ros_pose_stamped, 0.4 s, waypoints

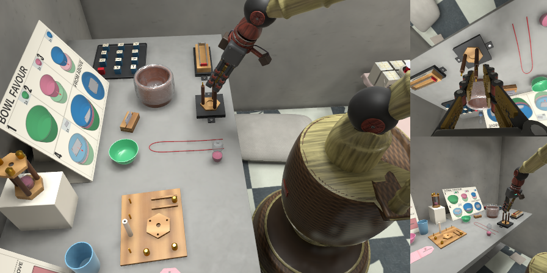R 430 -190 142, 35 -18 -92, 44 90 -1, 20. Camera 520 569 801, -5 -64 -77, -100 8 0
pose: {position: {x: 0.4296, y: -0.1897, z: 0.1417}, orientation: {x: 0.219, y: 0.955, z: -0.050, w: 0.192}}
gripper: {position: 0.0202}

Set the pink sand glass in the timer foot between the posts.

pose: {position: {x: 0.4369, y: -0.1046, z: 0.1488}, orientation: {x: 0.022, y: 0.998, z: -0.015, w: 0.058}}
gripper: {position: 0.0232}
